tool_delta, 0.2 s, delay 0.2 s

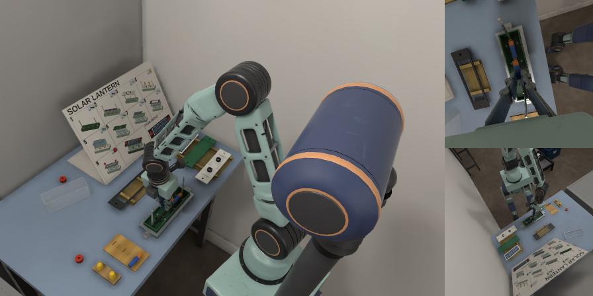R -51 955 674, 10 98 17, 86 0 -51, 12. Base. Camera 1025, 11 70 71, 99 -15 0

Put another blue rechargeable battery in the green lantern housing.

R499500507500500500488
